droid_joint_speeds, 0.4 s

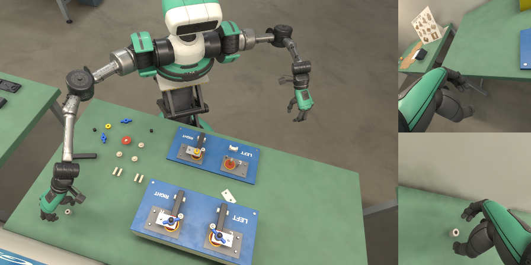R joints 117 63 -121 57 -109 62 -114, 586 -640 54, 0 0 -100, 44 -90 0, 54, tips 15 12 124, 23 81 126, 7 81 125, -10 40 66, -21 39 59. L joints 128 94 -104 118 77 -71 32, 479 398 151, 1 -1 -100, -100 -10 -1, 36, tips 15 -21 125, 24 -72 125, 6 -72 125, -10 -40 66, -21 -39 59. Torso joints 204. Base. Camera 921 -288 990, -47 23 -85, 32 95 8

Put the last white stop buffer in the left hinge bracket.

[-0.02, -0.01, 0.00, -0.02, 0.01, -0.01, -0.01, 0.44, 0.000, 0.000, 0.000, 0.000, 0.000, 0.000, 0.000, 0.000, 0.000, 0.000, 0.000, 0.000, 0.000, 0.000, 0.000, 0.00, -0.01, 0.00, 0.00, 0.00, 0.00, 0.00, 0.63, 0.000, 0.000, 0.000, 0.000, 0.000, 0.000, 0.000, 0.000, 0.000, 0.000, 0.000, 0.000, 0.000, 0.000, 0.000, 0.000, 0.000, 0.000, 0.000]
